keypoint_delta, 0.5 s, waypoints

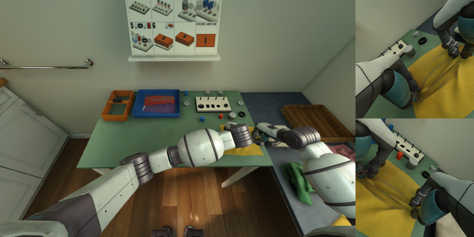R 461 672 369, 0 100 1, -11 -1 99, 0, tips 19 50 151, 33 64 155, 6 71 152. L 297 673 376, 1 100 1, -20 1 -98, 0, tips 19 -45 152, 29 -61 154, 6 -66 151. Base. Head 0 52. Camera 692, 0 79 62, 100 0 0

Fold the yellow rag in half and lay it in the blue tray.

R499486500499500499499500499t505522492i496480492m500497499 L500485501500500500500500500t505478492i500518493m500501500 B500500500
